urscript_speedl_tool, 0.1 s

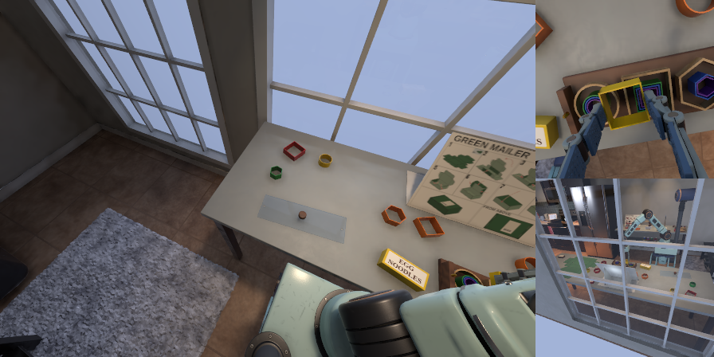R 673 592 65, -2 100 1, 93 2 -37, 57. Base. Camera 710, 0 82 57, 100 0 0

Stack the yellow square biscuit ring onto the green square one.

speedl(in_tool([-0.047, 0.118, 0.052, 0.01, 0.01, 0.19]), a=5)
rq_move(167)
set_base([0.000, 0.000, 0.00])
